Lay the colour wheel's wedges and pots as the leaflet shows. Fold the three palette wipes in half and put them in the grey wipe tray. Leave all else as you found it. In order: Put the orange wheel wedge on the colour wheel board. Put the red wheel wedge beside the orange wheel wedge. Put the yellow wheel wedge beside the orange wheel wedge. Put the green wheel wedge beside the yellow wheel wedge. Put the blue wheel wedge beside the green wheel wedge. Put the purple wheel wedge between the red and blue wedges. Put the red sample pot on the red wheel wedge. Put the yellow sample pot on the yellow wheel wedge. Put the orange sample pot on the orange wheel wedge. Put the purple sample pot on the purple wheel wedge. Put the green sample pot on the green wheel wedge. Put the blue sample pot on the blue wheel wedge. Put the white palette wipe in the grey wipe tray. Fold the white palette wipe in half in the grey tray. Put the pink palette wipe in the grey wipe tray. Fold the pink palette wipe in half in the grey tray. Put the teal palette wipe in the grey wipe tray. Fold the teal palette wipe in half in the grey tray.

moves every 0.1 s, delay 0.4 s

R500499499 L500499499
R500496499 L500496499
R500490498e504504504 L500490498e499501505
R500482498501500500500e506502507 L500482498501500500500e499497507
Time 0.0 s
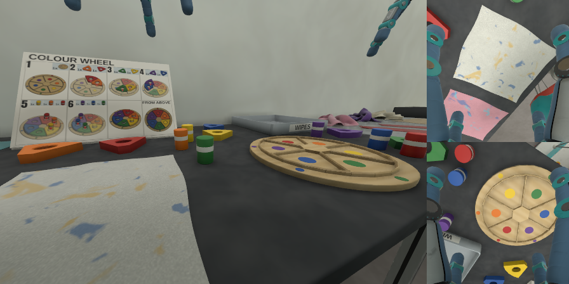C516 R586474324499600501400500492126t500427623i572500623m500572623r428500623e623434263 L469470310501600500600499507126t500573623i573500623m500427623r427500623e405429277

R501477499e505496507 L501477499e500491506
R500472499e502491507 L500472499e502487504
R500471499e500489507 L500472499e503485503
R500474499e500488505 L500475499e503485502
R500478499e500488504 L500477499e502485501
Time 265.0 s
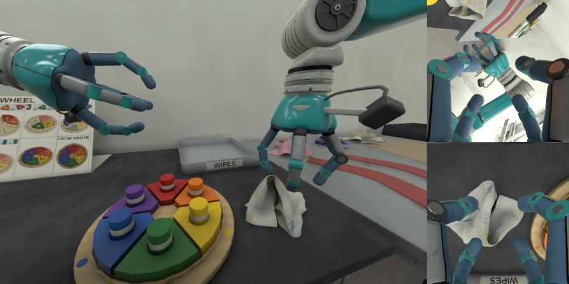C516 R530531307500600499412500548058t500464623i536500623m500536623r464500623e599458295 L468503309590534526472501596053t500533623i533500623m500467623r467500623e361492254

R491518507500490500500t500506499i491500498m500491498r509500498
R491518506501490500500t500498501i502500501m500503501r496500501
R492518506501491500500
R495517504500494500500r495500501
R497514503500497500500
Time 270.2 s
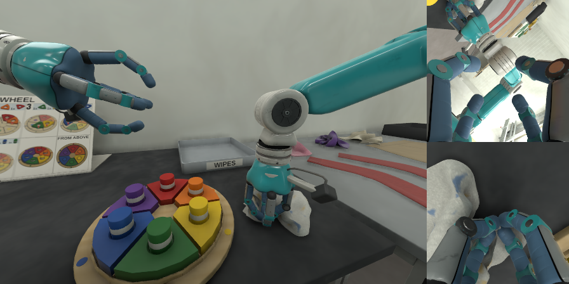C516 R523558313500600500403500524001t500495623i510500623m500509622r487500623e589476301 L468503308590534526472500596053t500533623i533500623m500467623r467500623e361491254

hold
hold
hold
hold
R500498500
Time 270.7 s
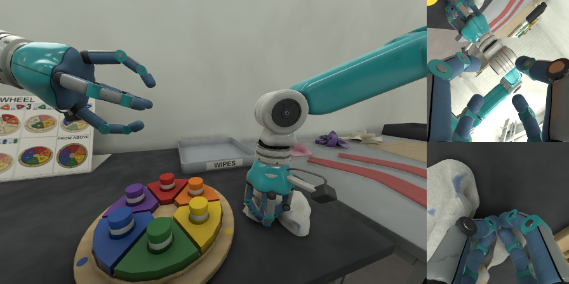C516 R523559313500600500403500524001t500495623i510500623m500509622r487500623e589476302 L468503308590534526472500596053t500533623i533500623m500467623r467500623e361491254

R500497500
R500495500
R500492499
R500488499
R500486499
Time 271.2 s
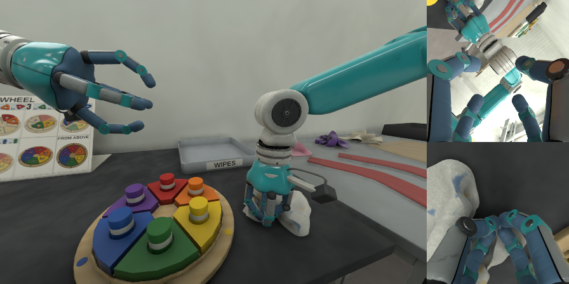C516 R523558313500600500403500524001t500495623i510500623m500509622r487500623e589476301 L468503308590534526472500596053t500533623i533500623m500467623r467500623e361491254

R500486500
R500485500
R500485499
R500486499
R501486499
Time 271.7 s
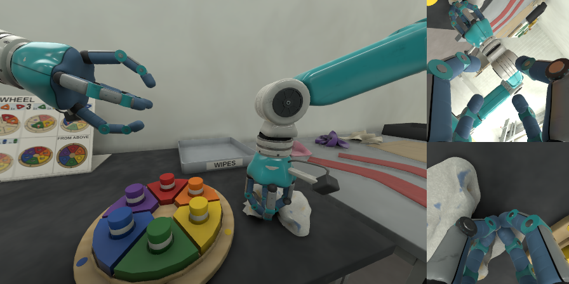C516 R523554313500600500403500524001t500495623i510500623m500509622r487500623e589474301 L468503308590534526472500596053t500533623i533500623m500467623r467500623e361491254

R500485499
R500486500
R500487499
R500489499
R500492500
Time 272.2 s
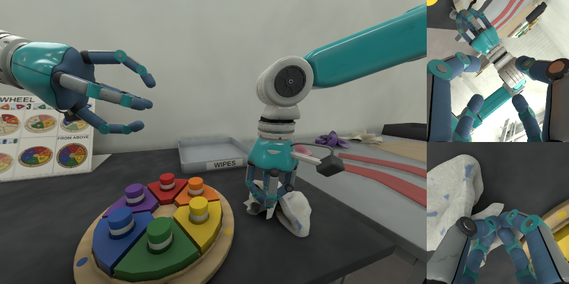C516 R523547313500600500403500524001t500495623i510500623m500509622r487500623e590470300 L468503308590534526472500596053t500533623i533500623m500467623r467500623e361491254

hold
hold
R500499499
hold
R500498499
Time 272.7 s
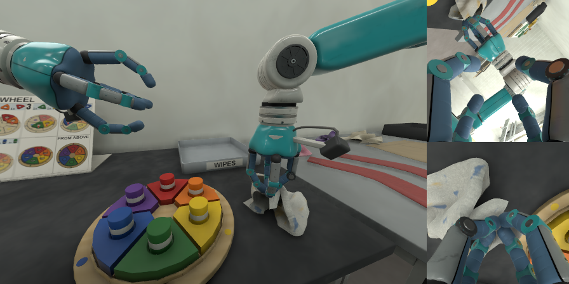C516 R523541313500600500403500524001t500495623i510500623m500509622r487500623e591467300 L468503308590534526472500596053t500533623i533500623m500467623r467500623e361491254

R501496500
R501492501
R502488502
R503484502
R505479504e504487496
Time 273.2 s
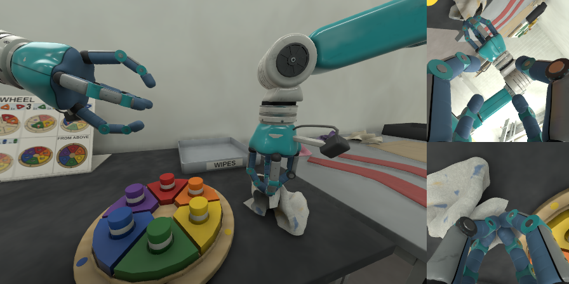C516 R523541313500600500403500524001t500495623i510500623m500509622r487500623e591467300 L468503308590534526472500596053t500533623i533500623m500467623r467500623e361491254

R505475504e505484495
R505472505
R505472505
R505472506
R505472506
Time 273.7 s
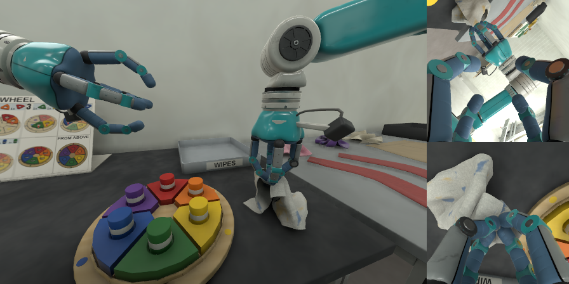C516 R524535315500600500403500524001t500495623i510500623m500509622r487500623e593463299 L468503308590534526472500596053t500533623i533500623m500467623r467500623e361491253

R505472505
R504471505
R503471506
R503472506
R502471506
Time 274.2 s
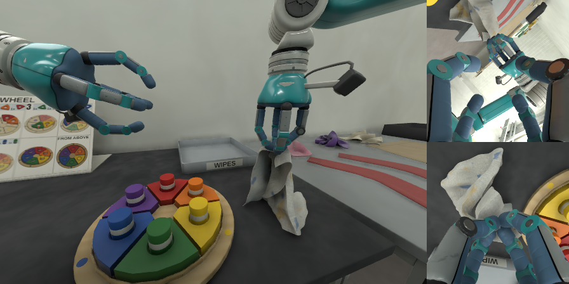C516 R527519318500600500403500524001t500495623i510500623m500509622r487500623e596455295 L468503309590534526472500596053t500533623i533500623m500467623r467500623e361491253

R502472505e498486495
R501471505
R501471505
R501472505
R501472506
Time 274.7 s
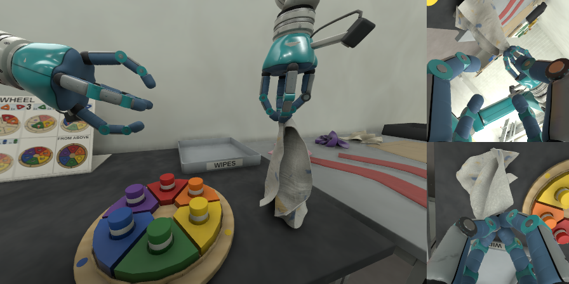C516 R529506321500600500403500524001t500495623i510500623m500509622r487500623e596450294 L468503308590534526472500596053t500533623i533500623m500467623r467500623e361491253

R501471505
R501471505
R500472505
R500473505
R501476505
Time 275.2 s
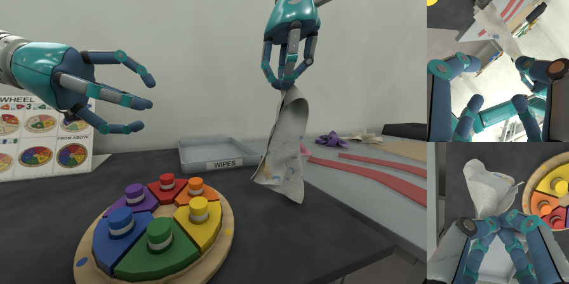C516 R529489325500600500403500524001t500495623i510500623m500509622r487500623e593443291 L468503308590534526472500596053t500533623i533500623m500467623r467500623e361491253

R501478504e493490497
R501483502
R500486501
R500489501
R500492501
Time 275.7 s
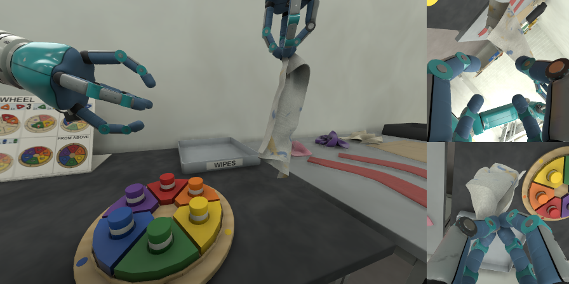C516 R530476328500600500403500524001t500495623i510500623m500509622r487500623e590438290 L468503308590534526472500596053t500533623i533500623m500467623r467500623e361491253

R500495500
hold
hold
hold
hold
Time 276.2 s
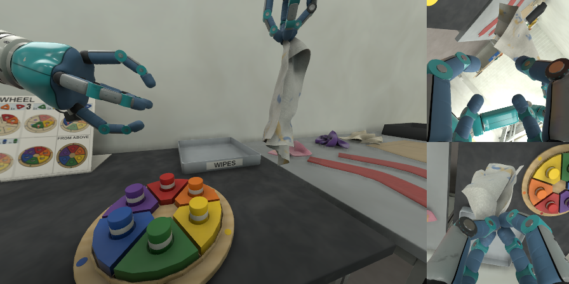C516 R530470329500600500403500524001t500495623i510500623m500509622r487500623e588437290 L468503308590534526472500596053t500533623i533500623m500467623r467500623e361491253

hold
hold
hold
hold
hold
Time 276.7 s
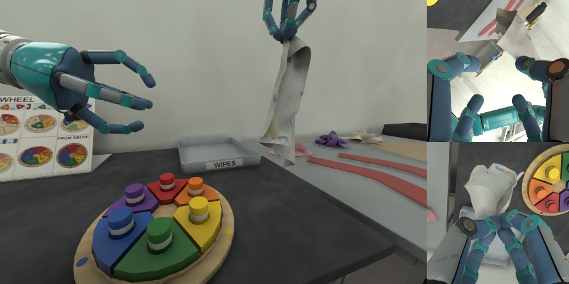C516 R530470329500600500403500524001t500495623i510500623m500509622r487500623e588436290 L468503308590534526472500596053t500533623i533500623m500467623r467500623e361491254

hold
hold
hold
hold
hold
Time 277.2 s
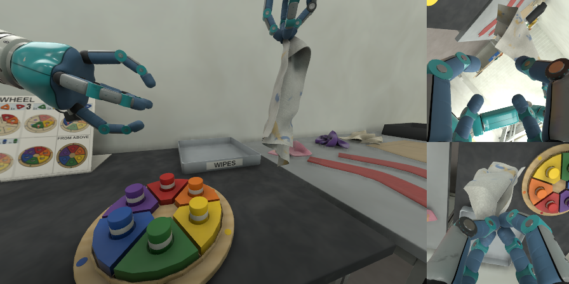C516 R530470329500600500403500524001t500495623i510500623m500509622r487500623e588436290 L468503308590534526472500596053t500533623i533500623m500467623r467500623e361491254

hold
hold
hold
hold
hold
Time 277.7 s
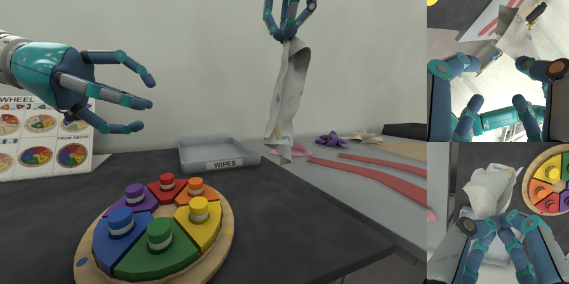C516 R530470329500600500403500524001t500495623i510500623m500509622r487500623e588436290 L468503308590534526472500596053t500533623i533500623m500467623r467500623e361491254

hold
hold
hold
hold
hold
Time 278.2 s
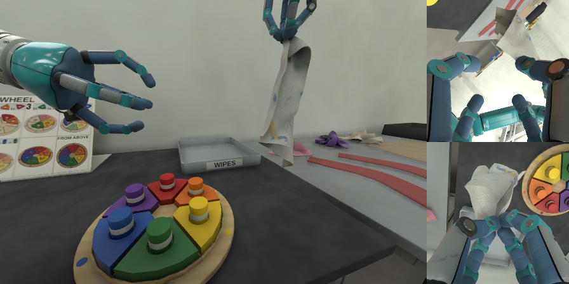C516 R530470329500600500403500524001t500495623i510500623m500509622r487500623e588436290 L468503308590534526472500596053t500533623i533500623m500467623r467500623e361491254

hold
hold
hold
hold
hold
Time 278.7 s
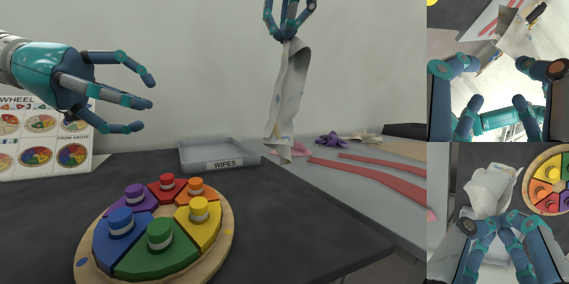C516 R530470329500600500403500524001t500495623i510500623m500509622r487500623e588436290 L468503308590534526472500596053t500533623i533500623m500467623r467500623e361491254

hold
hold
hold
hold
hold
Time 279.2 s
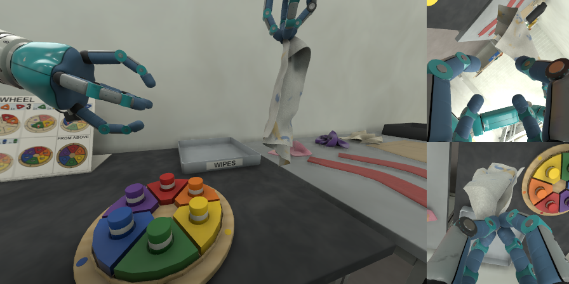C516 R530470329500600500403500524001t500495623i510500623m500509622r487500623e588436290 L468503308590534526472500596053t500533623i533500623m500467623r467500623e361491254

hold
hold
hold
hold
hold
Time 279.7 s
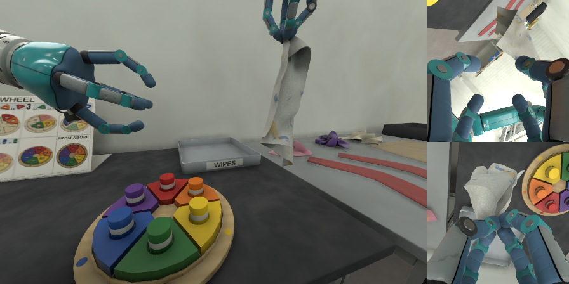C516 R530470329500600500403500524001t500495623i510500623m500509622r487500623e588436290 L468503308590534526472500596053t500533623i533500623m500467623r467500623e361491254

hold
hold
hold
hold
hold
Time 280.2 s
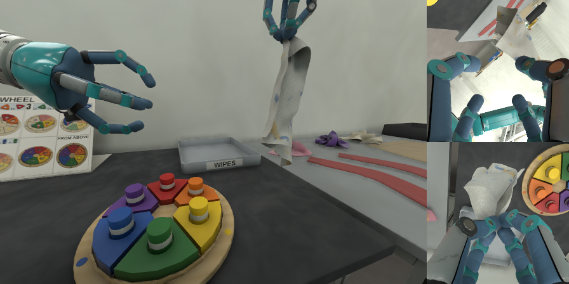C516 R530470329500600500403500524001t500495623i510500623m500509622r487500623e588436290 L468503308590534526472500596053t500533623i533500623m500467623r467500623e361491254

R500499499500501500500 L502499500t500495500i496500500m500504500r504500500
R500499499500502500500 L504500501500500499500t500492498i489500497m500512497r511500497
R500499499500503500500 L508501502499500498500t500497500i497500500m500503500r503500500
R500498499500505500500 L510502503t500493498i490500497m500511497r510500497
R500498499500507500500 L514502505499500498500t500501501i502500501m500497501r498500501
R501499499500508500500 L516503506499499497500i502500501
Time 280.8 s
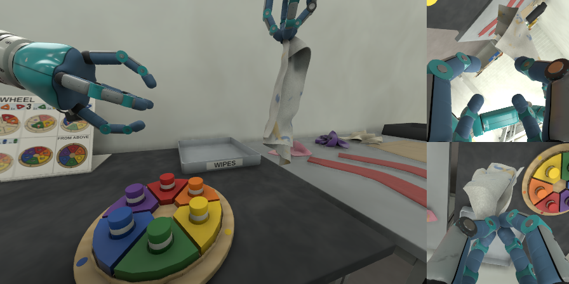C516 R530470329500600500403500525001t500495623i510500623m500509622r487500623e588436290 L469503309590534526472500596049t500531623i531500623m500469623r469500623e361491254

R500499499501510500500 L517504506499499497500
R500498499501511500500 L517504506499499497500
R500498499500511500500 L518504507499499497500
R501499499500512500500 L518504507498499497500
R500499499500512500500 L518504507498500497500
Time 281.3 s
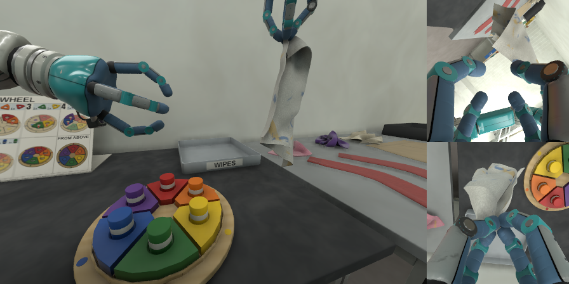C516 R530470329500600501408500538001t500495623i510500623m500509622r487500623e588436290 L476505312592530526471503596042t500528623i527500623m500472623r473500623e366494260

R500498499500512500500 L518504506499500497500
R500498499500512500500e499495497 L518503506499499497500
R500499499500512500500 L518504507499499497500
R500498499500512500500 L518504507499499497500
R500499499500513500500 L518504507498499497500
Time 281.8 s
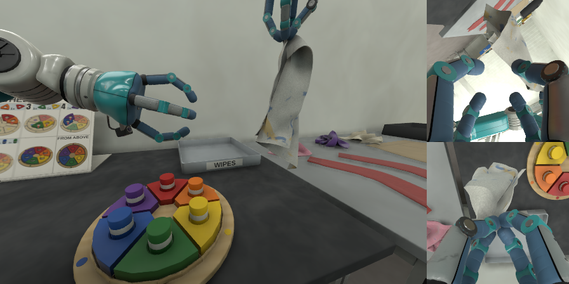C516 R530470329500600501417500555001t500495623i510500623m500509622r487500623e588436289 L485507316593526526471508595043t500528623i528500623m500471623r472500623e372498266

R500499499500512500500 L517504507499499497500
R500498499500512500500 L518504506499500497500
R500498499500512500500 L518504506499500497500
R500498498501511500500 L517503506499499497500
R500498498501510500500 L515503505499499497500
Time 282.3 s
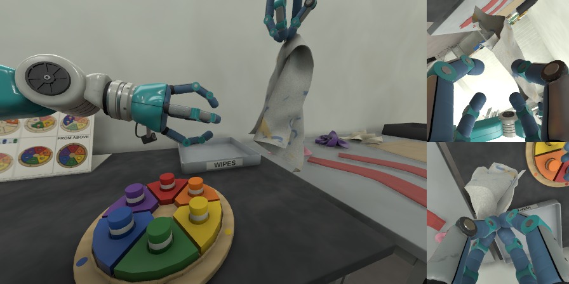C516 R530470329500600500432500573001t500495622i510500623m500509622r487500623e587434288 L495510320594521527470512595043t500528623i528500623m500471623r472500623e380502272

R500498499500509500500 L513502504499499498500
R500499499500507500500 L510502504499499498500
R500499499500506500500 L508501503
R501498499500505500500 L506501502499500499500
L504499501
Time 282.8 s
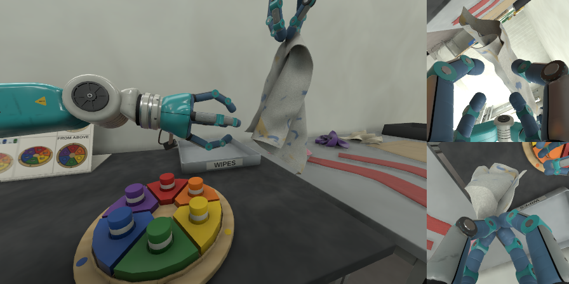C516 R530470329500600501448499586000t500495622i510500623m500509622r487500623e587433288 L504513324595516527470515594043t500528623i528500623m500471623r472500623e388506277

R500499499500501500500 L502499500
hold
hold
hold
hold
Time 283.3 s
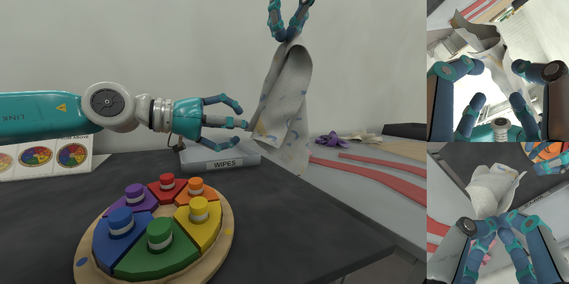C516 R530470329500600500456500590000t500495622i509500623m500509622r487500623e587433288 L507514325595515528470517594043t500528623i528500623m500471623r472500623e392508278

hold
hold
hold
hold
L501499501t500497500i498500500m500502500r502500500
L502499502t500495500i496500500m500505500r504500500
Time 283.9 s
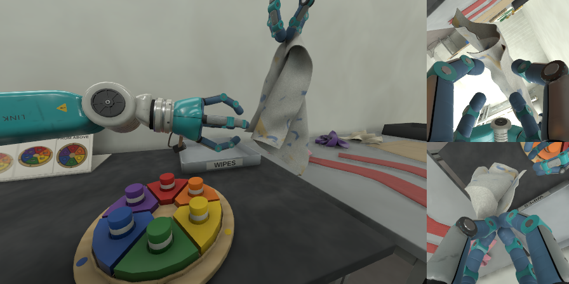C516 R530470329500600500456500590000t500495622i509500623m500509622r487500623e587433288 L507514325595515528470517594043t500528623i528500623m500471623r472500623e392508278

L503499503t500495500
L504499505t500495500i496500500m500505500r504500500
L505499506i496500500m500505500r504500500
L505499506t500498499i497500499m500503499r503500499
L506500506t500491496i487500495m500513495r513500495
L507500505t500497499i497500499m500503499r503500499
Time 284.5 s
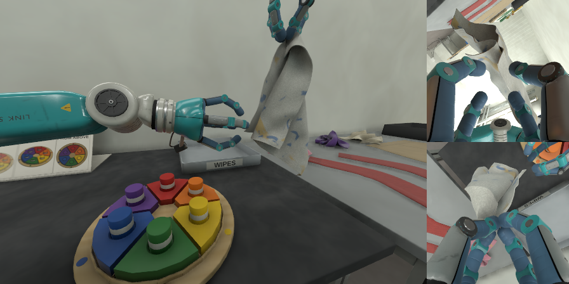C516 R530470329500600500456500590000t500495622i509500623m500509622r487500623e587433288 L508514326595515528470517594036t500524623i525500623m500475623r475500623e393509279

L507500504t500493498i491500497m500510497r509500497
L508500503t500504502i504500503m500495503r496500503
L508500502
L508500501
L506499501i503500501r497500501
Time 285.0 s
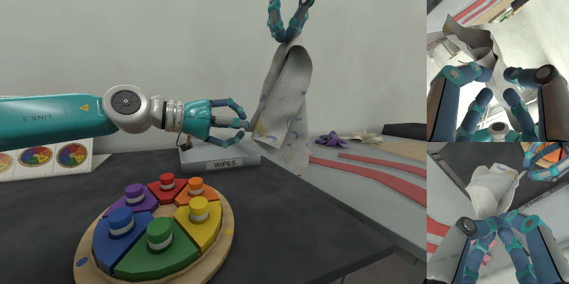C516 R530470329500600500456500590000t500495622i509500623m500509622r487500623e587433288 L511515330595515528470517594019t500516621i516500620m500484620r484500620e397510280

L504499500
hold
hold
hold
hold
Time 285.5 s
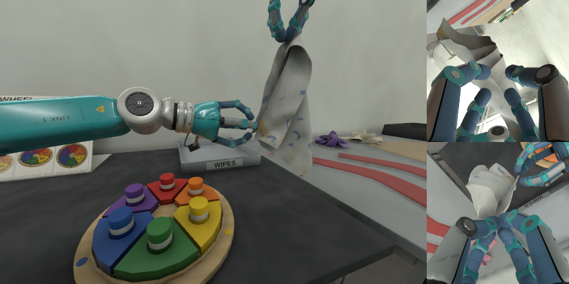C516 R530470329500600500456500590000t500495622i509500623m500509622r487500623e587433288 L515515332595515528470517594027t500520623i520500623m500480623r480500623e401511282

hold
hold
hold
hold
hold
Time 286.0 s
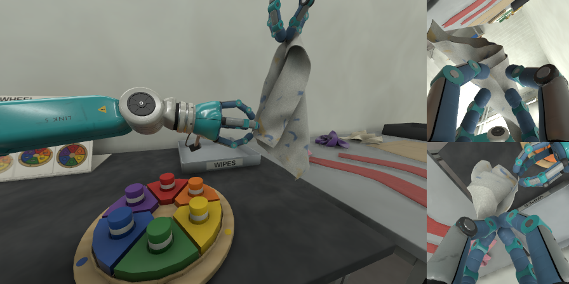C516 R530470329500600500456500590000t500495622i509500623m500509622r487500623e587433288 L516515332595515528470517594027t500520623i521500623m500480623r480500623e402510282

Lt500497500i497500500m500504500r503500500
Lt500496500i495500500m500505500r505500500
Lt500496500i495500500m500506500
Lt500496500i495500500m500506500r505500500
Lt500496500i495500500m500506500r505500500
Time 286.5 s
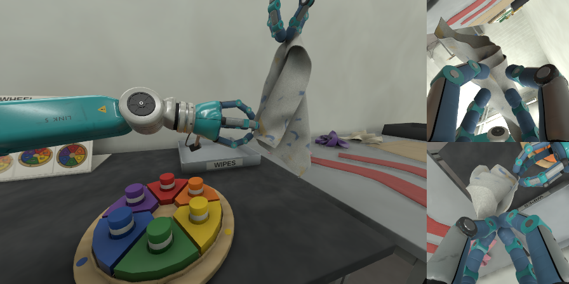C516 R530470329500600500456500590000t500495622i509500623m500509622r487500623e587433288 L515515332595515528470517594027t500520623i521500623m500480623r480500623e402510282

Lt500496500i495500500m500506500r505500500
Lt500496501i494500500m500506500r505500500
Lt500496501i494500500m500506500r506500500
Lt500495500i494500500m500506499r506500500
Lt500494500i494500500m500507501r506500500
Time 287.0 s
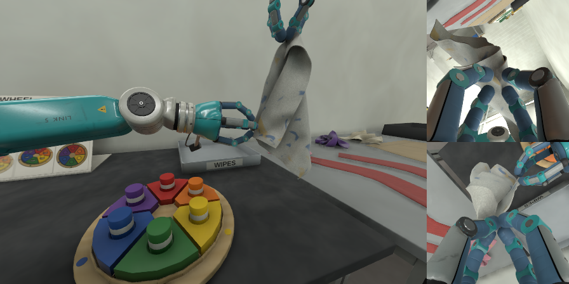C516 R530470329500600500456500590000t500495622i509500623m500509622r487500623e587433288 L515515332595515528470517594015t500515623i515500623m500487624r485500623e402510282

Lt500494499i493500500m500509501r507500499
Lt500494500i491500501m500510500r510500501
Lt500493499i490500499r510500500
Lt500492498r510500498
Lt500490495i483500493m500516493r517500493
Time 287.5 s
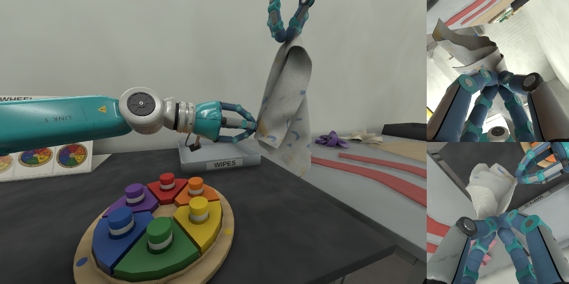C516 R530470329500600500456500590000t500495622i509500623m500509622r487500623e587433288 L515515332595515528470517594003t500509624i508500624m500492625r490500625e402510282

Lt500483490i473500486m500528485r527500485
Lt500478485i465500477m500537476r536500477
Lr536500477
hold
hold
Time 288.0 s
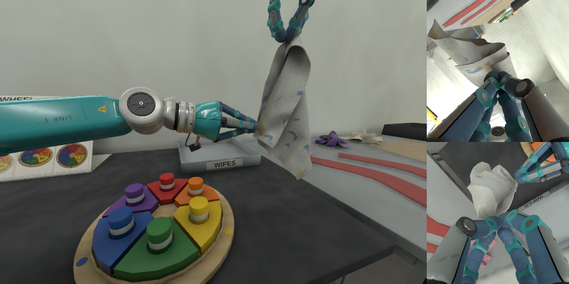C516 R530470329500600500456500590000t500495622i509500623m500509622r487500623e587433288 L515515332595515528470517594000t500506626i506500628m500494628r493500628e402510282

hold
hold
hold
hold
hold
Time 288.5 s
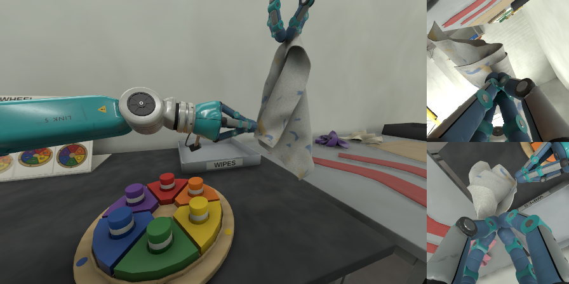C516 R530470329500600500456500590000t500495622i509500623m500509622r487500623e587433288 L515515332595515528470517594000t500505625i505500627m500495627r495500627e402510282

hold
hold
hold
hold
hold
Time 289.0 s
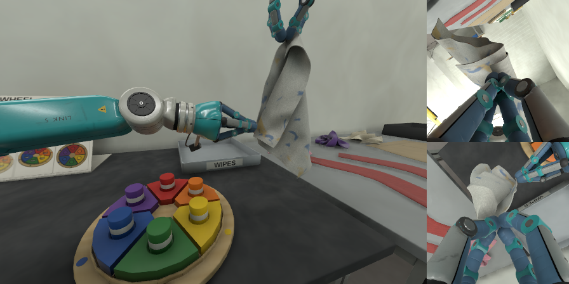C516 R530470329500600500456500590000t500495622i509500623m500509622r487500623e587433288 L515515332595515528470517594000t500505625i505500627m500495627r495500627e402510282

hold
hold
hold
hold
hold
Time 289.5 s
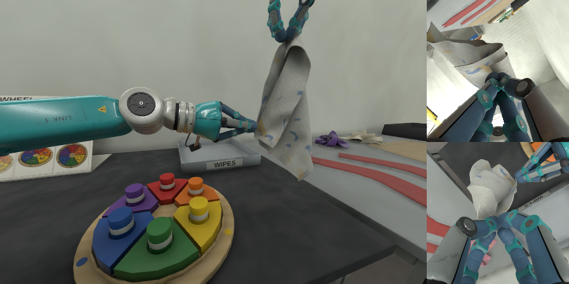C516 R530470329500600500456500590000t500495622i509500623m500509622r487500623e587433288 L515515332595515528470517594000t500505625i505500627m500495627r495500627e402510282

hold
hold
hold
hold
hold
